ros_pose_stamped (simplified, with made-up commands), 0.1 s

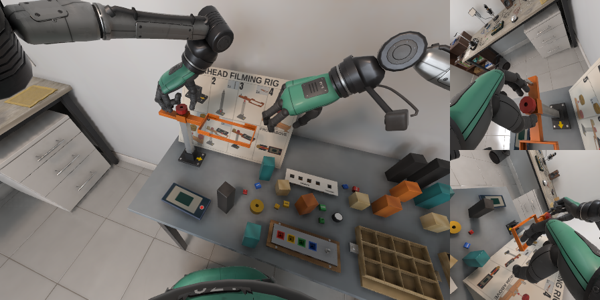R 425 -181 264, 33 3 -94, -1 100 3, 48, tips 15 16 124, 23 78 126, 6 79 125, -10 40 66, -21 40 59. L 545 78 244, 1 0 -100, -8 -100 0, 45, tips 16 -17 124, 24 -77 125, 6 -77 125, -10 -40 66, -21 -39 59. Base. Head -5 46. Camera 115 -7 564, 63 -6 -78, -9 -100 1
right_pose: {position: {x: 0.4250, y: -0.1813, z: 0.2639}, orientation: {x: -0.001, y: 0.985, z: 0.017, w: 0.169}}
right_gripper: {position: 0.0476}
right_thumb: {thumb_x: 0.0150, thumb_y: 0.0156, thumb_z: 0.1243}
right_index: {index_x: 0.0235, index_y: 0.0778, index_z: 0.1257}
right_middle: {middle_x: 0.0063, middle_y: 0.0786, middle_z: 0.1254}
right_ring: {ring_x: -0.0098, ring_y: 0.0402, ring_z: 0.0658}
right_little: {little_x: -0.0211, little_y: 0.0395, little_z: 0.0590}
left_pose: {position: {x: 0.5450, y: 0.0784, z: 0.2440}, orientation: {x: 0.999, y: -0.040, z: 0.005, w: 0.000}}
left_gripper: {position: 0.0453}
left_thumb: {thumb_x: 0.0155, thumb_y: -0.0168, thumb_z: 0.1242}
left_index: {index_x: 0.0239, index_y: -0.0771, index_z: 0.1252}
left_middle: {middle_x: 0.0058, middle_y: -0.0771, middle_z: 0.1253}
left_ring: {ring_x: -0.0095, ring_y: -0.0399, ring_z: 0.0658}
left_little: {little_x: -0.0213, little_y: -0.0389, little_z: 0.0594}
base: {forward: 0.0000, left: 0.0000, turn_left: 0.000}
head: {pan: -0.089, tilt: 0.804}

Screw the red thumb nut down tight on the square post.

right_pose: {position: {x: 0.4251, y: -0.1813, z: 0.2640}, orientation: {x: -0.001, y: 0.985, z: 0.017, w: 0.169}}
right_gripper: {position: 0.0479}
right_thumb: {thumb_x: 0.0151, thumb_y: 0.0154, thumb_z: 0.1243}
right_index: {index_x: 0.0235, index_y: 0.0779, index_z: 0.1257}
right_middle: {middle_x: 0.0062, middle_y: 0.0786, middle_z: 0.1254}
right_ring: {ring_x: -0.0099, ring_y: 0.0401, ring_z: 0.0652}
right_little: {little_x: -0.0208, little_y: 0.0395, little_z: 0.0590}
left_pose: {position: {x: 0.5440, y: 0.0774, z: 0.2426}, orientation: {x: 0.981, y: 0.194, z: 0.000, w: -0.001}}
left_thumb: {thumb_x: 0.0156, thumb_y: -0.0168, thumb_z: 0.1242}
left_index: {index_x: 0.0239, index_y: -0.0767, index_z: 0.1251}
left_middle: {middle_x: 0.0058, middle_y: -0.0765, middle_z: 0.1252}
left_ring: {ring_x: -0.0096, ring_y: -0.0395, ring_z: 0.0654}
left_little: {little_x: -0.0207, little_y: -0.0392, little_z: 0.0590}
base: {forward: 0.0002, left: 0.0000, turn_left: 0.000}
